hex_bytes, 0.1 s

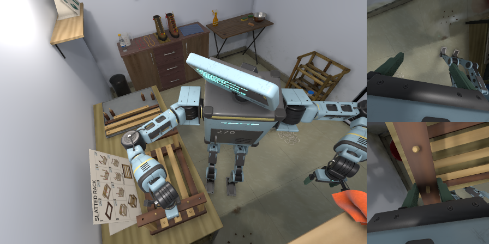R -128 837 182, -3 100 0, -32 -1 95, 42. L 618 948 310, 0 100 0, -99 0 14, 110. Base. Camera 1084, -7 77 63, 100 9 0

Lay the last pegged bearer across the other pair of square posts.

8018018088057E3801B57800800800800800800000800800800
